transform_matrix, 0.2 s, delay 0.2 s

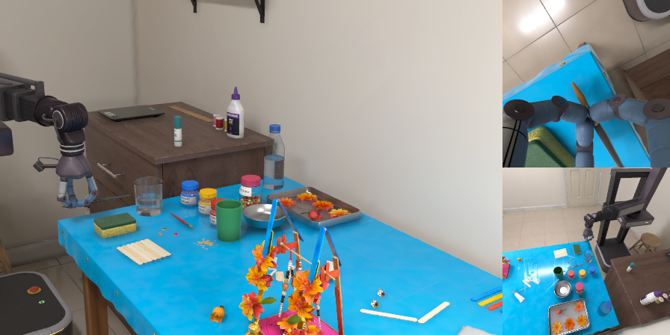R 208 -529 41, 0 0 -100, 86 50 0, 4, tips 0 -8 131, 11 7 131, -9 3 130. Camera -264 -2076 667, 53 79 -31, 83 -55 2
matrix: -0.504 0.864 0.000 0.208 0.864 0.504 -0.002 -0.529 -0.002 -0.001 -1.000 0.041; gripper: 0.004; thumb: 0.000 -0.008 0.131; index: 0.011 0.007 0.131; middle: -0.009 0.003 0.130

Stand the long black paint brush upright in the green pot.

matrix: -0.504 0.864 0.000 0.208 0.864 0.504 -0.002 -0.529 -0.002 -0.001 -1.000 0.089; gripper: 0.000; thumb: 0.000 -0.007 0.130; index: 0.007 0.004 0.129; middle: -0.007 0.004 0.129
